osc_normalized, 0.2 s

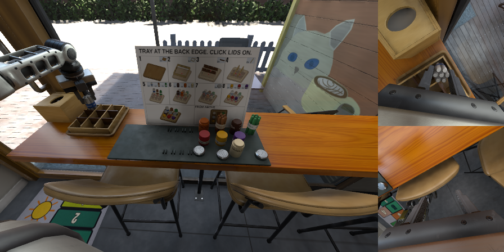R 422 -416 184, 0 0 -100, 0 -100 0, 70. L 492 608 86, 13 23 -96, 86 -50 0, 36. Base. Head 17 43. Camera 119 24 413, 70 22 -68, 29 -96 0

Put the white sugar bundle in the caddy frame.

[0.000, 0.000, 0.000, 0.000, 0.000, 0.000, -0.28, 0.001, 0.001, -0.018, 0.000, 0.000, 0.000, 0.13, 0.000, 0.000, 0.000, 0.000, 0.000]
